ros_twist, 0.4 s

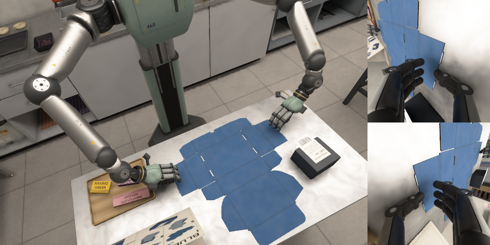R 588 -219 26, 14 69 -71, 5 71 70, 18, tips 0 -18 144, 23 18 147, 0 18 147, -23 18 147. L 581 302 27, 16 -70 -70, -6 70 -71, 19, tips 0 19 144, 23 -18 147, 0 -18 147, -23 -18 147. Base. Camera 962 -247 867, -58 18 -80, 43 90 -11

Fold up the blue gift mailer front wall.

right_twist: {linear: {x: -0.088, y: 0.030, z: 0.000}, angular: {x: -0.01, y: 0.00, z: 0.01}}
right_gripper: {position: 0.030}
right_thumb: {thumb_x: 0.000, thumb_y: -0.007, thumb_z: 0.000}
right_index: {index_x: 0.000, index_y: 0.000, index_z: 0.000}
right_middle: {middle_x: 0.000, middle_y: 0.000, middle_z: 0.000}
right_ring: {ring_x: 0.000, ring_y: 0.000, ring_z: 0.000}
left_twist: {linear: {x: -0.087, y: 0.029, z: 0.000}, angular: {x: 0.00, y: 0.00, z: 0.00}}
left_gripper: {position: 0.027}
left_thumb: {thumb_x: 0.000, thumb_y: 0.000, thumb_z: 0.000}
left_index: {index_x: 0.000, index_y: 0.000, index_z: 0.000}
left_middle: {middle_x: 0.000, middle_y: 0.000, middle_z: 0.000}
left_ring: {ring_x: 0.000, ring_y: 0.000, ring_z: 0.000}
cmd_vel: {linear: {x: 0.000, y: 0.000}, angular: {z: 0.000}}
